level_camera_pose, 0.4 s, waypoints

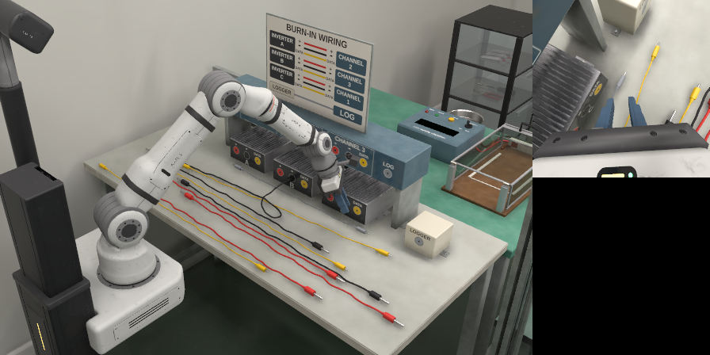R 231 1083 1573, 41 91 -7, -19 1 -98, 25. Camera 1173, 0 53 85, 100 1 0
R558771643541591493481501402025

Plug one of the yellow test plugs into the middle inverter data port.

R583778613533591474438500422025
